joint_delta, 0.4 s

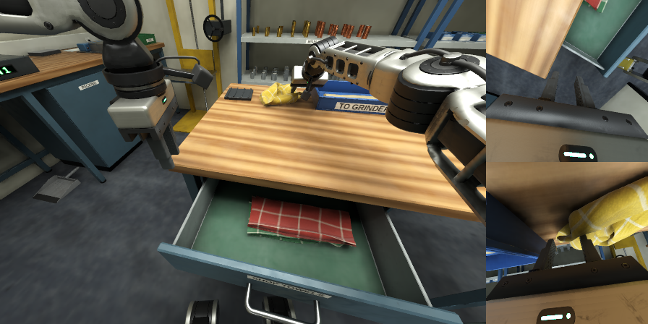R joints 99 15 -110 27 -87 48 25, 772 -262 884, 70 -8 -71, 12 99 0, 46. L joints 128 38 -108 114 120 -84 -19, 365 124 912, 0 0 -100, -100 -2 0, 31. Torso joints 237. Base. Head -3 43. Camera 123 -4 1115, 73 -4 -68, -5 -100 0

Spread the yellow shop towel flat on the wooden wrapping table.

R500499500501499500502488 B500500500 E501500
